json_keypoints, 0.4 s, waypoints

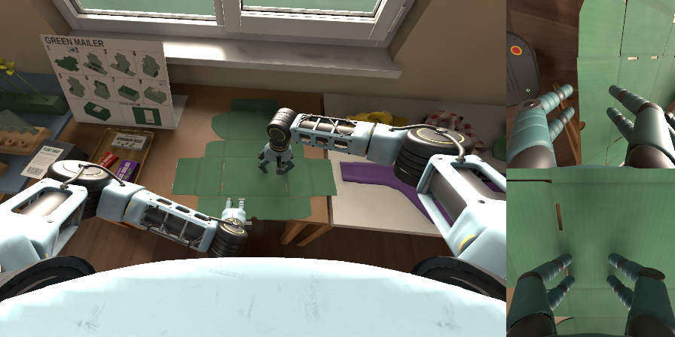R 468 -76 800, 0 0 -100, 1 100 0, 49, tips 19 -33 131, 19 32 131, -19 32 131, -19 -32 131. L 292 52 802, 50 0 -87, 87 0 50, 49, tips 19 33 131, 19 -33 131, -19 -33 131, -19 32 131. Base. Head 0 62. Camera 118 0 1443, 47 0 -88, 0 -100 0
{"right": {"points": [467.8, -76.7, 920.1, 467.6, -110.7, 800.0, 467.9, -42.0, 800.1], "thumb": [18.6, -32.9, 130.7], "index": [18.6, 32.1, 130.8], "middle": [-18.6, 32.1, 130.8], "ring": [-18.6, -32.1, 130.8]}, "left": {"points": [231.9, 52.6, 906.0, 321.8, 52.2, 819.4, 261.9, 52.4, 784.8], "thumb": [18.6, 32.8, 131.0], "index": [18.6, -32.6, 130.8], "middle": [-18.6, -32.6, 130.8], "ring": [-18.6, 32.5, 131.0]}, "base": [0.0, 0.0, 0.000], "head": [0.002, 1.082]}

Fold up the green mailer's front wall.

{"right": {"points": [466.9, -76.9, 910.8, 466.9, -111.4, 790.8, 467.3, -41.9, 790.9], "thumb": [18.6, -33.2, 130.7], "index": [18.6, 32.7, 130.9], "middle": [-18.6, 32.7, 130.9], "ring": [-18.6, -32.7, 130.9]}, "left": {"points": [249.2, 53.1, 894.1, 339.3, 52.5, 807.5, 279.0, 52.7, 772.7], "thumb": [18.6, 32.7, 130.6], "index": [18.6, -33.3, 130.8], "middle": [-18.6, -33.3, 130.8], "ring": [-18.6, 33.4, 130.8]}, "base": [0.0, -0.1, 0.000], "head": [0.000, 1.081]}
